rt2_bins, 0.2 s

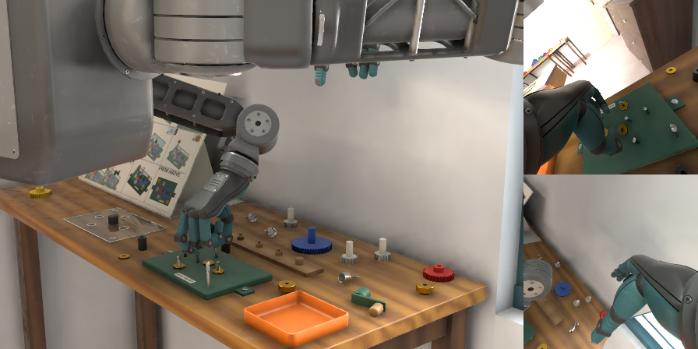R 514 -130 1134, 0 0 -100, 100 0 0, 96, tips 15 -12 123, 21 106 124, 4 106 125, -13 107 122. L 414 58 837, 0 0 -100, 98 -21 0, 17, tips 17 -25 107, 17 -69 108, 7 -43 74, -10 -40 66. Base. Camera -546 -700 1278, 80 54 -24, 56 -83 -1

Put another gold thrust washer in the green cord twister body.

0 128 128 128 128 128 128 0 128 128 128 128 128 128 128 128 128 128 128 128 133 126 126 127 126 127 211 128 128 128 128 128 128 128 128 128 128 128 128 128 128 128
